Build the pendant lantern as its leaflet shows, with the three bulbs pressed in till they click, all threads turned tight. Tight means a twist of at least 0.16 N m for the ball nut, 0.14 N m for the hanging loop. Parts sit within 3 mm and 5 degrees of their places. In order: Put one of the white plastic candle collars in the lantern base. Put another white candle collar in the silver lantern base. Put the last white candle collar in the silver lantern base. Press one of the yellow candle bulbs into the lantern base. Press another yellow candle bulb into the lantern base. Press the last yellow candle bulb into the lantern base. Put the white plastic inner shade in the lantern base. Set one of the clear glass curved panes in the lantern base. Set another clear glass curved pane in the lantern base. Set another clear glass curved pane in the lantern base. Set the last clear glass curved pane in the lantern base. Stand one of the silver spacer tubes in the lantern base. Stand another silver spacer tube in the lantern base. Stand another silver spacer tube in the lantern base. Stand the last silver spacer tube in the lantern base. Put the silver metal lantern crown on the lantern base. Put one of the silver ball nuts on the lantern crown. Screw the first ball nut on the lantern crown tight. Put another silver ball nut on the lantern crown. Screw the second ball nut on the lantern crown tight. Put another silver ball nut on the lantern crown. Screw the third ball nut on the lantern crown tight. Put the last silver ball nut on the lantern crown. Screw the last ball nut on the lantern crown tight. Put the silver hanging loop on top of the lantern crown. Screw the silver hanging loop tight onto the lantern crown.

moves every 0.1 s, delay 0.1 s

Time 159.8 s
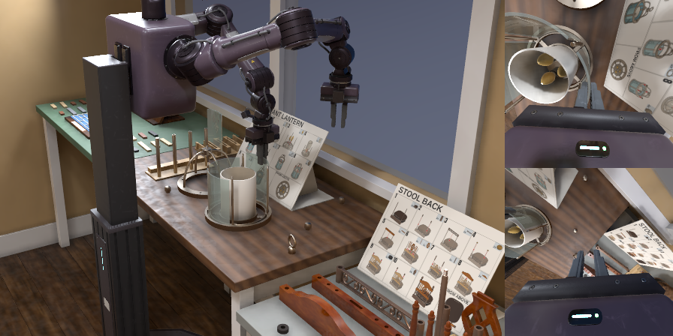C523 R568661717500600500597500475018e528575656 L511708756499600501581500558005e472595803

hold
L498501500
L498505500
L498507500500500499500
L499506500
hold
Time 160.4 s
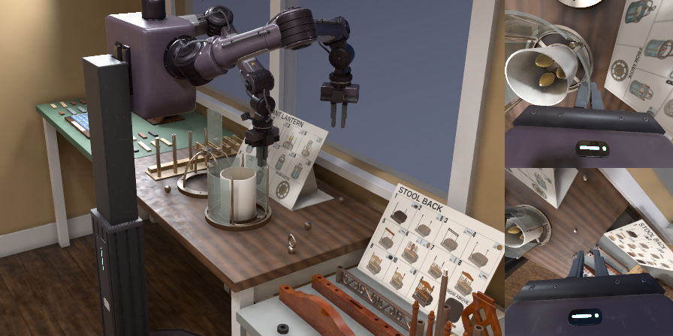C523 R568661717500600500597500475018e528575656 L511711756500600501581500558005e472597803

hold
hold
L498501500
L498504500499500500513
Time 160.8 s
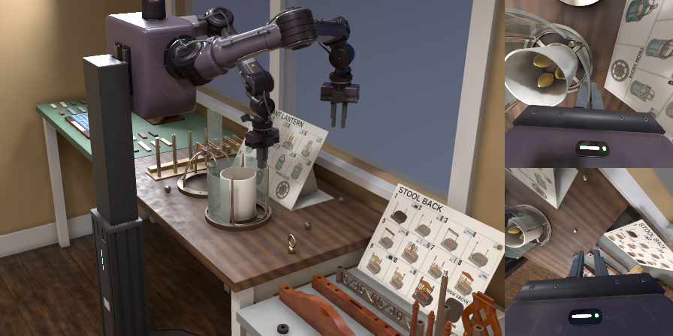C523 R568661717500600500597500475018e528575656 L511711756500600501581499558005e472597803

hold
hold
hold
hold
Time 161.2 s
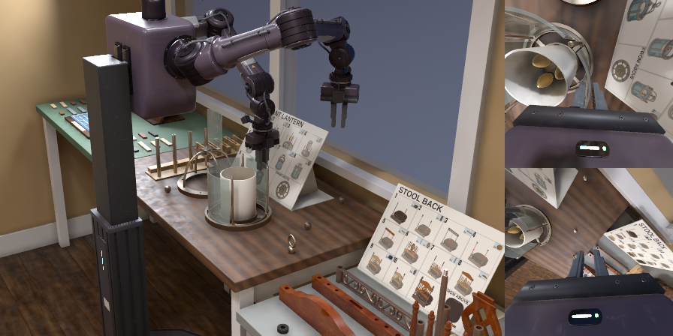C523 R568661717500600500597500475018e528575656 L511712756500600500581500558018e472598803

hold
L498497501
L498485501
L498472502500500500504
L496473508e494480508
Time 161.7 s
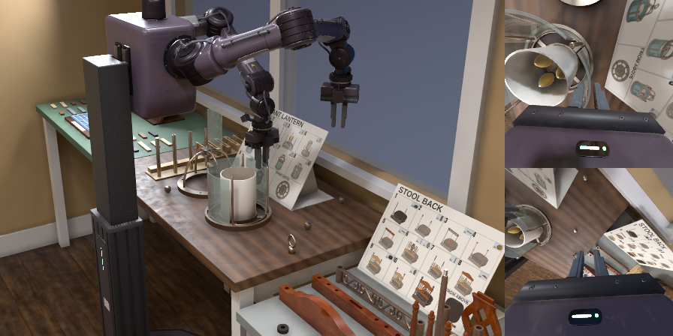C523 R568661717500600500597500475018e528575656 L511708756500600500581500558018e471594805

L492481518
L488489532500501500500
L485495544
L483498550500501500500e478490531
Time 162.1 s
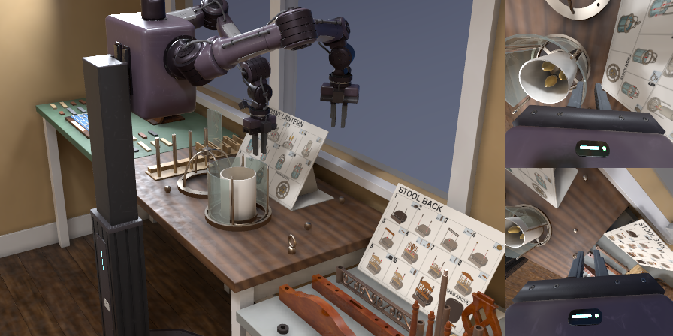C523 R568661716500600500597500475018e528575656 L507701767500600500582500557022e465588816

L483499551
L483498551500501500500
L483498550
L483498549500501500500e470504529
